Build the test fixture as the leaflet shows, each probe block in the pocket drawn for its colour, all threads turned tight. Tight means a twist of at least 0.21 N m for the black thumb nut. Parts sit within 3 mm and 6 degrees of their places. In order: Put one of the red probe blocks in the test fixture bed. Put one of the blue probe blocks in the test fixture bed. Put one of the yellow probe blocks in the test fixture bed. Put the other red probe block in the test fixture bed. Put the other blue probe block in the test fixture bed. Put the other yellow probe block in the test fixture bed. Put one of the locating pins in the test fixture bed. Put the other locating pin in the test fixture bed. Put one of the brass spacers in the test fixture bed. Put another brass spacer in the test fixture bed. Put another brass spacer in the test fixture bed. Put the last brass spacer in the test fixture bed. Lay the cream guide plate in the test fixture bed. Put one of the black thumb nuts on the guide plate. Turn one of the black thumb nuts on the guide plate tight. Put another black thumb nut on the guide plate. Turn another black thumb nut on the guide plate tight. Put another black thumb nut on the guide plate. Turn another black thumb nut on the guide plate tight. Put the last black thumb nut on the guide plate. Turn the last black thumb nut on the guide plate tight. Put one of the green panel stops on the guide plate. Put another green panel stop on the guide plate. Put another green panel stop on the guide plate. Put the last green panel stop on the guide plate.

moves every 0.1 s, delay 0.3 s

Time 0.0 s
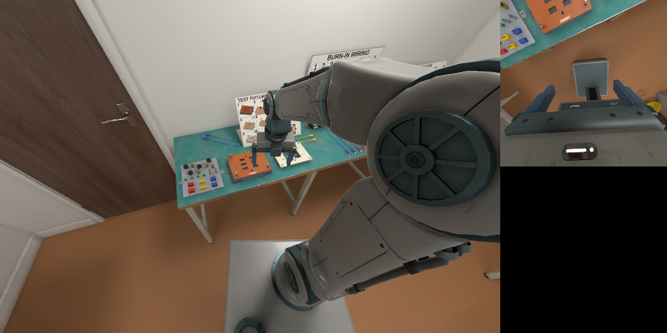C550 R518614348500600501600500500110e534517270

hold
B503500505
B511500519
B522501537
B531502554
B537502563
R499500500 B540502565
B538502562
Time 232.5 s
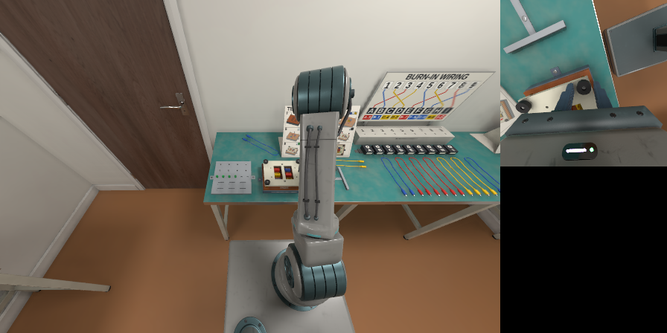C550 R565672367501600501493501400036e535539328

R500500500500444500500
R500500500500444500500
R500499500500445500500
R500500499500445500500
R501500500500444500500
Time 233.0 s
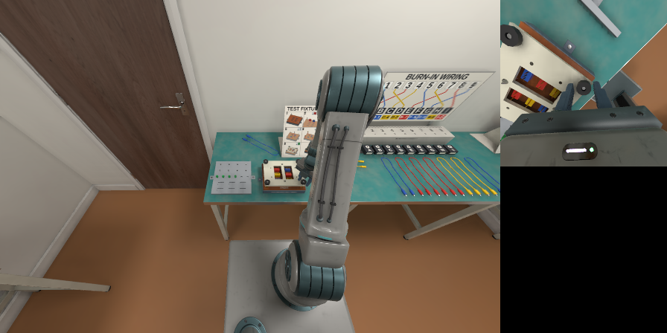C550 R565672367500600501587500451036e546538325

R500500500500444500500
R500500500500444500500
R500500499500445500500
R500500500500445500500
R500500500500444499500
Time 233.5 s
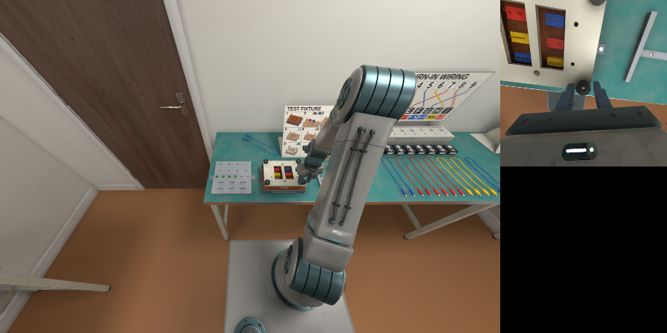C550 R565672367500600501591500541036e556538322

R500500500500444499500
R500500500500445500500
R501500500500445500500
R501500500500444500500
R500500500500444500500
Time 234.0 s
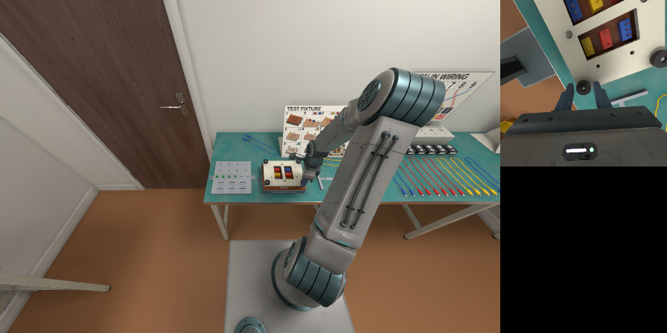C550 R565672367501600501501499600036e566539319

R500500500500445500500
R500500500500445500500
R500500500500446500500
R500500500500453500500
R500500500500464500500
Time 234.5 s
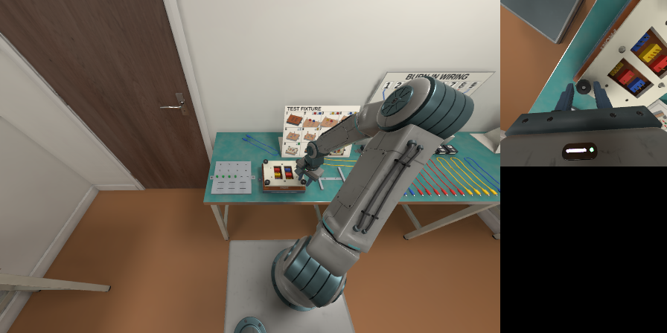C550 R565672367501600501421500561036e577542316

R500500500500480500500
R500500500500493500500
hold
R500500500500500500479
hold
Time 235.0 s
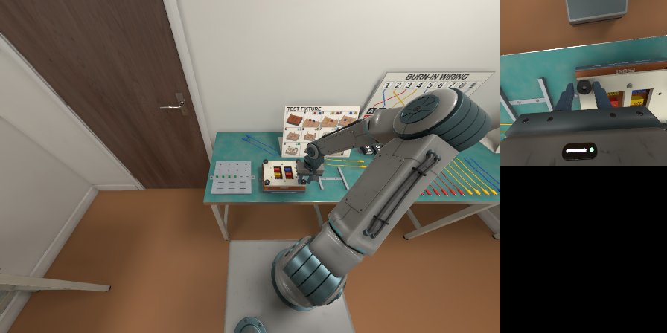C550 R566672367501600501400501501036e583545314

hold
hold
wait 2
R501500499500514500500
R501500499500530500500
R501500499500543500500
